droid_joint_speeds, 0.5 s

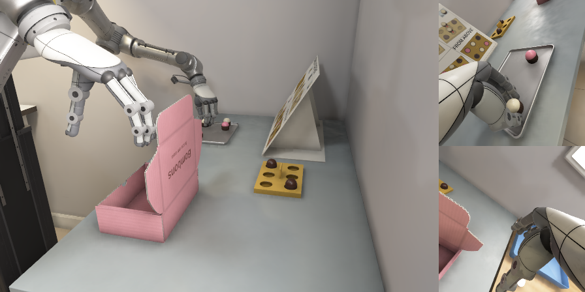R joints 16 27 -10 144 20 -115 33, 490 -276 268, 0 0 -100, 100 0 0, 104, tips 9 -10 133, 25 112 135, 7 113 135, -11 113 131. L joints -22 59 1 109 82 -48 -44, 385 510 24, 2 -2 -100, -76 65 -3, 25, tips 15 -26 134, 26 -67 136, 7 -68 136, -11 -43 71. Torso joints 833. Base. Camera 773 -688 431, -25 89 -38, 97 26 -2

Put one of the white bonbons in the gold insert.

[0.00, 0.00, 0.00, 0.00, 0.00, 0.00, 0.00, 0.00, 0.000, 0.000, 0.000, 0.000, 0.000, 0.000, 0.000, 0.000, 0.000, 0.000, 0.000, 0.000, -0.07, 0.13, 0.14, 0.22, 0.01, -0.06, 0.22, 0.92, 0.001, -0.022, -0.006, -0.002, 0.011, -0.003, -0.001, 0.007, -0.004, 0.000, -0.001, -0.010, 0.000, 0.000, 0.000, 0.000]
